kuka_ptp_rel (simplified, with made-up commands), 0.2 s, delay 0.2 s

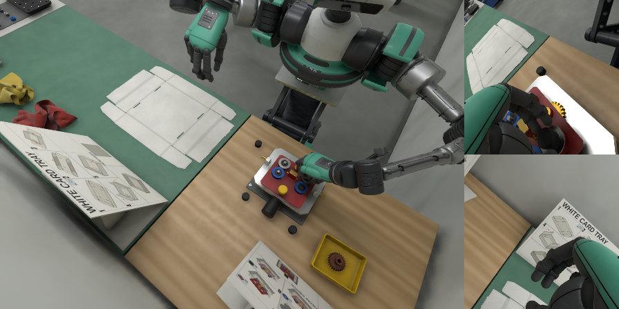R joints 119 52 -65 109 83 -104 55, 468 -179 359, 0 0 -100, 100 -1 0, 23, tips 15 28 124, 24 66 126, 6 66 125, -10 40 66, -21 39 60. L joints 104 57 -93 98 127 -77 -71, 455 159 112, 0 0 -100, 33 95 0, 28, tips 14 -24 124, 25 -68 126, 5 -67 126, -10 -43 57, -22 -41 51. Torso joints 220. Base. Camera 842 97 766, -43 -24 -87, -53 85 3

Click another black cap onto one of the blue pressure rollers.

R: PTP_REL {A1 0.23, A2 -0.23, A3 0.06, A4 -0.35, A5 0.02, A6 -0.17, A7 -0.13}
L: PTP_REL {A1 2.44, A2 -2.98, A3 -1.31, A4 -7.08, A5 1.44, A6 -1.39, A7 -0.66}
L: GRIP(36.0)
L: SET_middle({middle_x 0.4, middle_y 1.0, middle_z 0.1})
L: SET_ring({ring_x 0.1, ring_y 2.7, ring_z 2.9})
L: SET_little({little_x 0.9, little_y 1.7, little_z 1.5})
SET_torso({t1 -1.7})
